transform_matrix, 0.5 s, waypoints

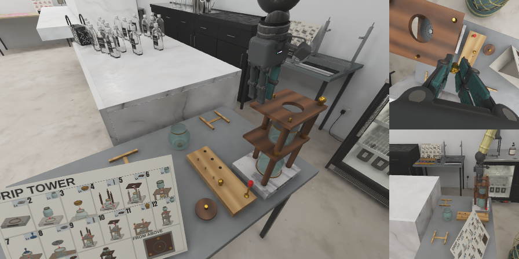R 544 -400 1144, -4 -11 -99, 45 89 -11, 17. Camera 480 78 1382, 39 -67 -64, -87 -50 0
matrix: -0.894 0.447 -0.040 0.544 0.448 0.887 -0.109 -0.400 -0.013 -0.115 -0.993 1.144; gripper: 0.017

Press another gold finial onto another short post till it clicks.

matrix: -0.894 0.447 -0.045 0.527 0.449 0.887 -0.113 -0.502 -0.011 -0.121 -0.993 1.147; gripper: 0.000
